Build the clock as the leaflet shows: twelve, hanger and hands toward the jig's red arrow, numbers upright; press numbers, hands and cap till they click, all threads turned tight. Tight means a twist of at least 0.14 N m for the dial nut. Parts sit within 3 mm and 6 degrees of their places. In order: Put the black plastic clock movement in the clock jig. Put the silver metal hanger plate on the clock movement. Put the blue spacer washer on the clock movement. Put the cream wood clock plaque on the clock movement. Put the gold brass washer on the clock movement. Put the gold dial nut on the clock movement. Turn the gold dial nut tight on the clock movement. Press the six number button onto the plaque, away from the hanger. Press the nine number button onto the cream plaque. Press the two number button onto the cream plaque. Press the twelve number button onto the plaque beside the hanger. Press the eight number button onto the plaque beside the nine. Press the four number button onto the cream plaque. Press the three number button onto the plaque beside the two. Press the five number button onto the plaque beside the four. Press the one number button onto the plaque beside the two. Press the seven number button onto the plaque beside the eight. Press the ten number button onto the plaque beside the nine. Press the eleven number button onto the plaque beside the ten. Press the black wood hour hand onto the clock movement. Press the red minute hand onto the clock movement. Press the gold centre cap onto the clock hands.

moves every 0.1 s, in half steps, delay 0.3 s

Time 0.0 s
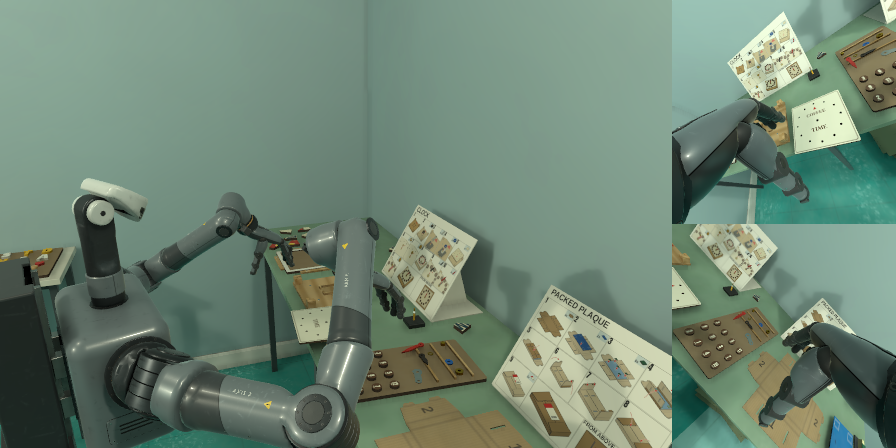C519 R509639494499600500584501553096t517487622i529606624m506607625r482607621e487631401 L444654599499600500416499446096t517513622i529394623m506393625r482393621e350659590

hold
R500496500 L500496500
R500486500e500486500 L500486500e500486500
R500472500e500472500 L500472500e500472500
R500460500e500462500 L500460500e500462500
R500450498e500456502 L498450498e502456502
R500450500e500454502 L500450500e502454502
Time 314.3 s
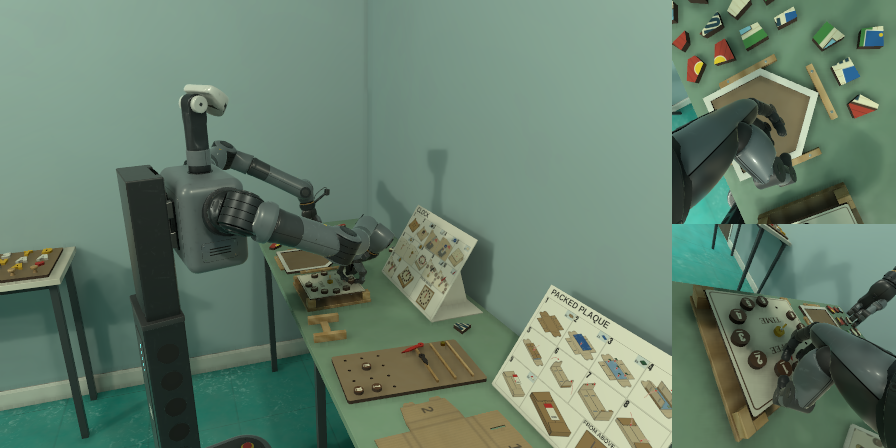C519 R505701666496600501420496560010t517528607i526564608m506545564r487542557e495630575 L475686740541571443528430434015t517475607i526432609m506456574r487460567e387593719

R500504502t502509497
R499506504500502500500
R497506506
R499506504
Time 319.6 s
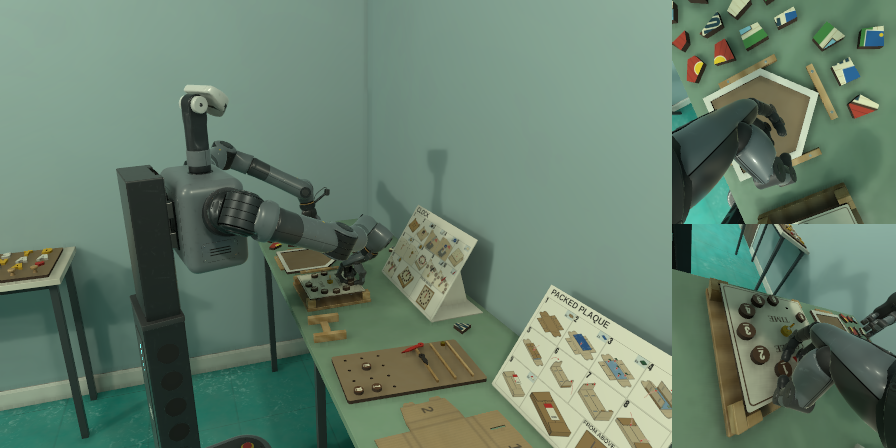C519 R504703667499600500411499545009t517528607i526564609m506544565r487541558e493628583 L475687740541571443528430434015t517475607i526432609m506456574r487460567e387593719

hold
R500500500500510500500t501507498i499493497r500501499
R500500500500518500500t501508497i499491496
R500504498t501509497
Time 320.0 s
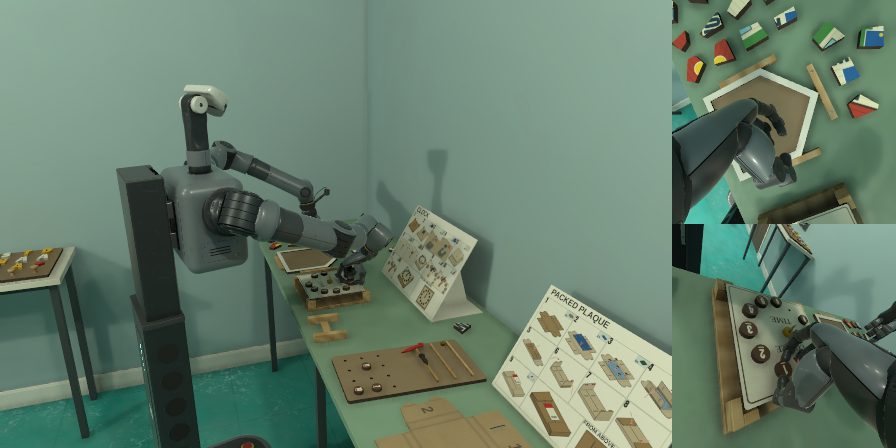C519 R504703667499600500410499543010t517528607i525564609m506545564r487542557e492628584 L475686740541571443528430434015t517475607i526432609m506456574r487460567e387593719

R500508498500504500500
R500510500t502509497
R500510500
hold
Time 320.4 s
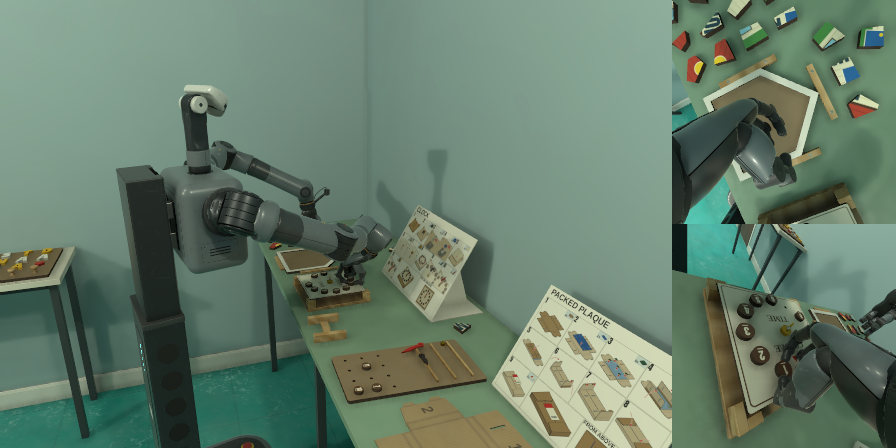C519 R504703667499600500414499551010t516528607i525564609m506545564r486543556e493629581 L475686740541571443528430434015t517475607i526432609m506456574r487460567e387593719

hold
R500506500t501505499i499495498
R500502500t500500501i500499500e502494500
Rt500499500i500501500
R500500500t500498500i500502500
R500494500t500497501i500502500
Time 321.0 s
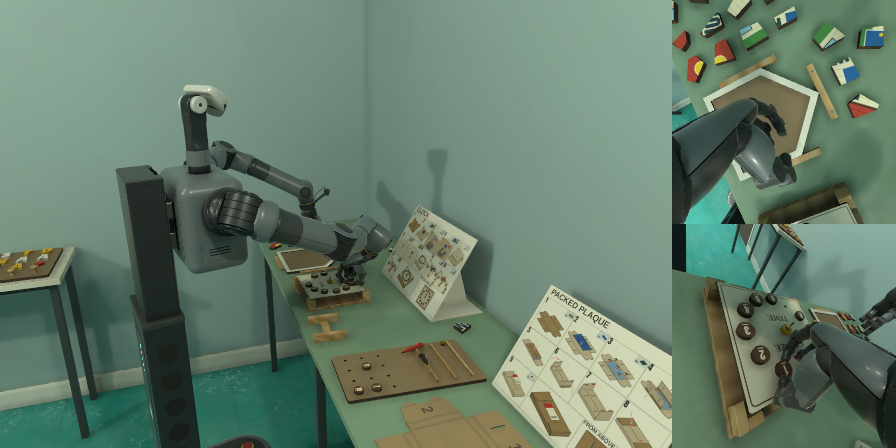C519 R504703667499600500414499551010t516528607i525564609m506545564r486543556e493629581 L475686740541571443528430434015t517475607i526432609m506456574r487460567e387593719

R498484500t500498500
R500464500i500501500
R499450496i500501500m500499504r500499503
R503452477t501500500i500501500m500500506r500498506
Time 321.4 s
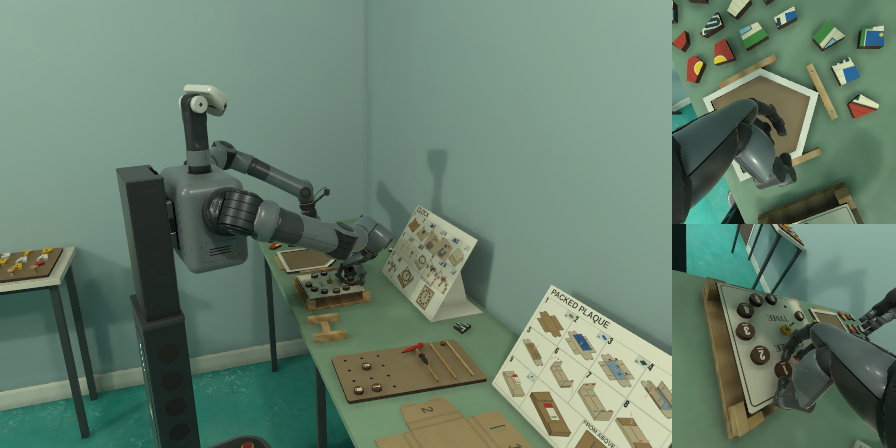C519 R504702667499600500414499551014t516525608i526566609m506545564r486543556e494628580 L475687740541571443528430434015t517475607i526432609m506456574r487460567e387593719

R504464455500502500500i500501500m500500506r500498508
R509480420500504500500m500500506r500499506e532490407
R511494391500504500500m500500505r500500504
R511500377m500500504
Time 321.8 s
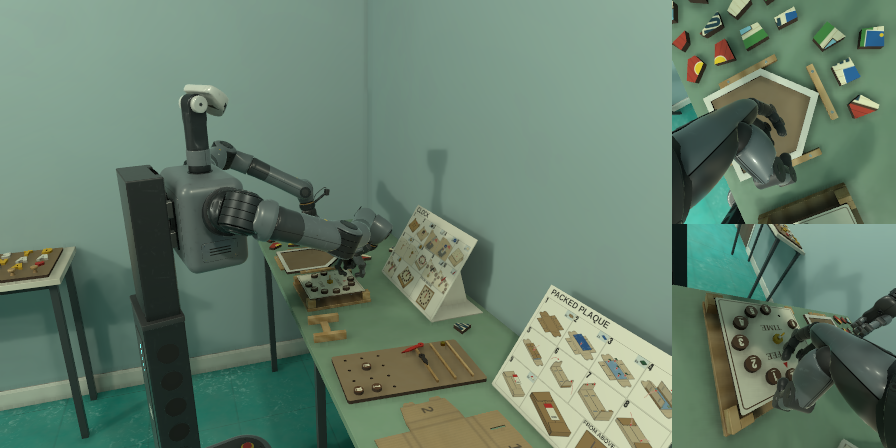C519 R504693664500600500414500551014t516525607i526567609m506544568r487541560e499626572 L475687740541571443528430434015t517475607i526432609m506456574r487460567e387593719

R511500377500504502500r500500502
R511500377
R512502379498504500500m500500501e489476392
R512502379498504500500e484468399
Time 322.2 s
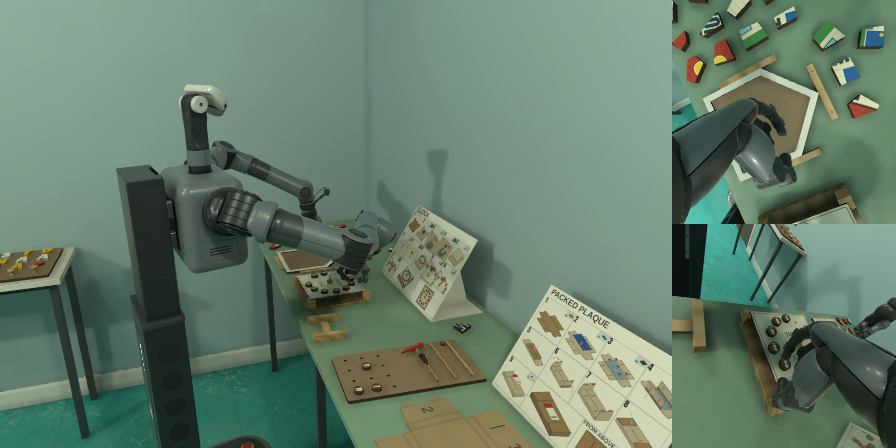C519 R506691641500600500415500553015t517525608i526568609m506544574r487541566e502624545 L475686740541571443528430434015t517475607i526432609m506456574r487460567e387593719

R511500377498504502500
R511500377498504502500
R512502379498504500500
R511502377498504500500
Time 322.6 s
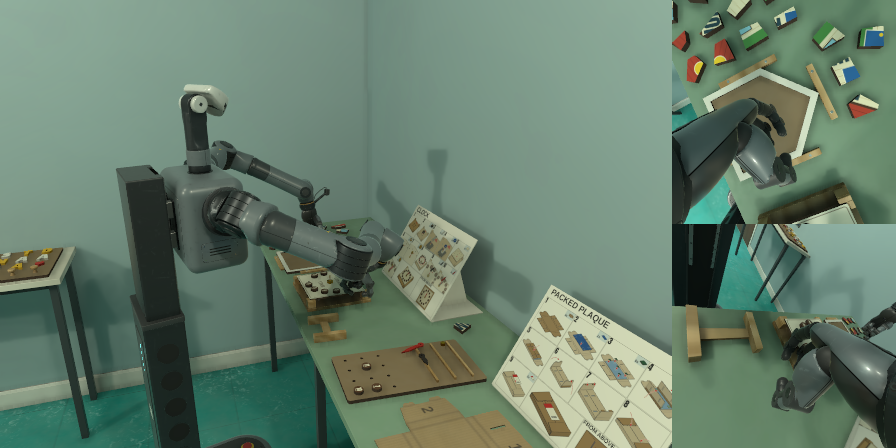C519 R509691615500600500417500556015t517525608i526568609m506544575r487541567e498618522 L475687740541571443528430434015t517475607i526432609m506456574r487460567e387593719

R512500379500504500500e460448431
R512500379500504500500e462442443
R512500379498504502500
R511500377498504502500
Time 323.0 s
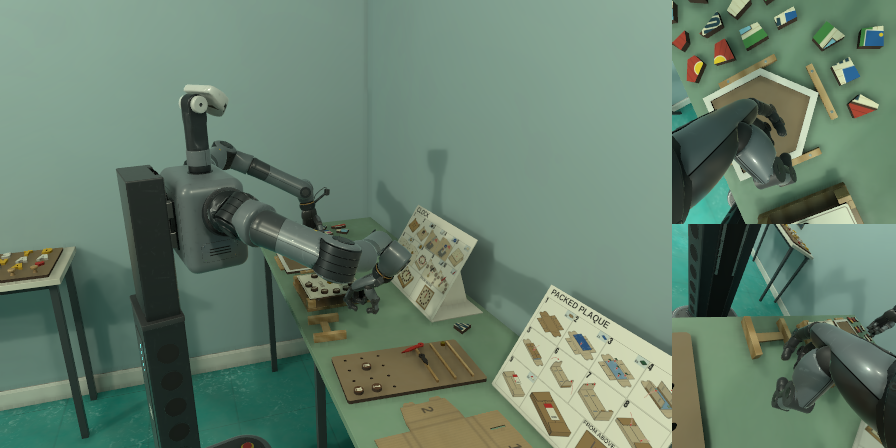C519 R511691588500600500419500559015t517525608i526568609m506544575r487541567e490608505 L475686740541571443528430434015t517475607i526432609m506456574r487460567e387593719

R512500379
R512500379498504500500
R510502380
R510510382498504500500
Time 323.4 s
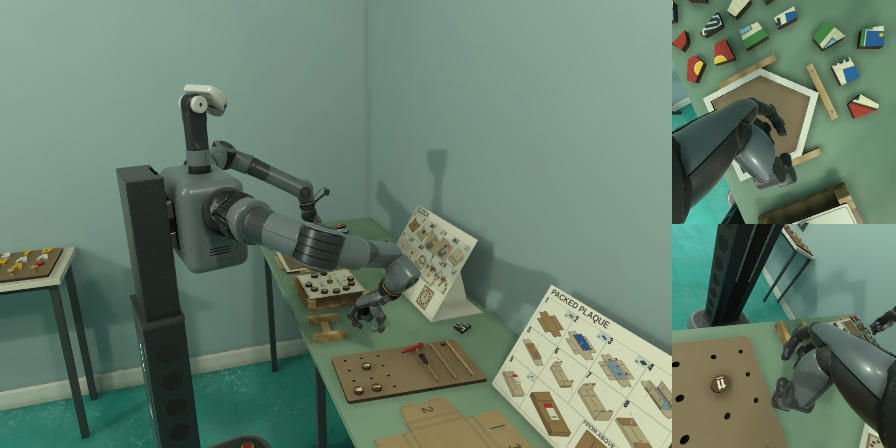C519 R513691561500600500421500562015t517525608i526568609m506544575r487541567e481597495 L475686740541571443528430434015t517475607i526432609m506456574r487460567e387593719

R509522390498504500500
R507546422
R505566461
R502564486
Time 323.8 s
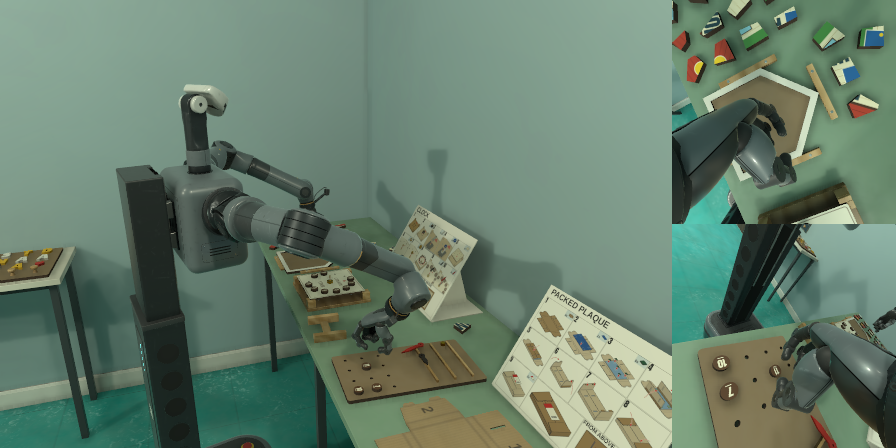C519 R515693536500600500423500564015t517525608i526568609m506544575r487541567e476590491 L475686740541571443528430434015t517475607i526432609m506456574r487460567e387593719

R499546496500500500500
R498524500
hold
hold
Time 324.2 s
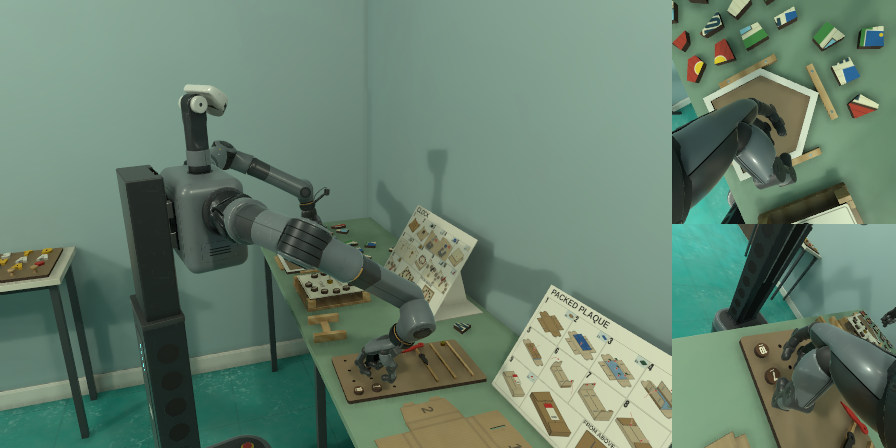C519 R516705527499600500424499565015t517525608i526568609m506544575r487541567e477599492 L475686740541571443528430434015t517475607i526432609m506456574r487460567e387593719

hold
R502510502
R503520504500502500500
R500520502
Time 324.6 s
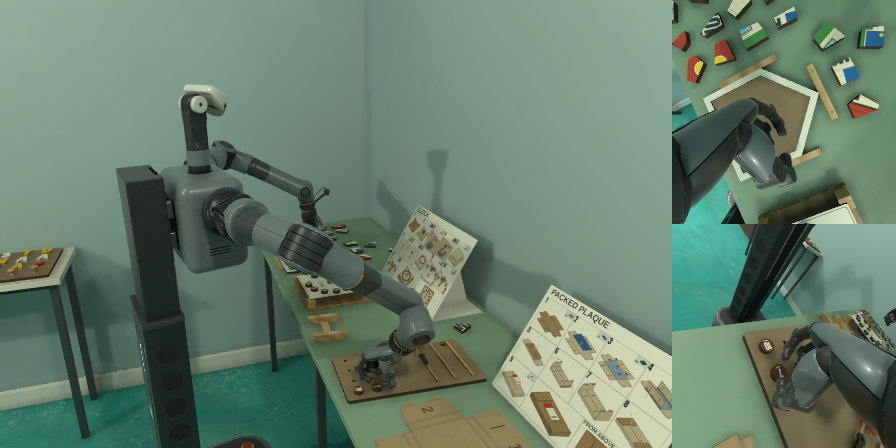C519 R516707527500600500424500565015t517525608i526568609m506544575r487541567e478599492 L475686740541571443528430434015t517475607i526432609m506456574r487460567e387593719

R498514500
R498508500
R500502500500500498500
hold
